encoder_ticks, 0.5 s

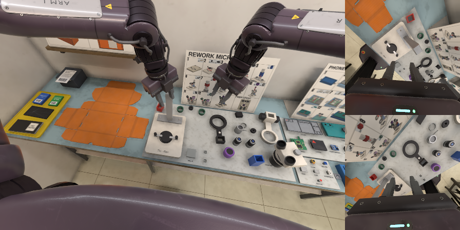R joints 115 28 -118 89 -66 27 11, 538 -107 238, 0 16 -99, -62 -77 -13, 40. L joints 120 34 -114 107 -66 22 34, 474 93 259, 4 -16 -99, 76 -64 13, 40. Torso joints 727. Base. Camera 127 13 667, 56 9 -82, 16 -99 0
3362,2362,705,3062,1301,2356,2178,40,3414,2434,749,3266,1296,2301,2433,40,727,0,0,2048

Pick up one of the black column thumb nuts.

3274,2562,656,3052,1370,2320,2267,40,3229,2290,773,3031,1388,2234,2704,40,727,0,0,2048
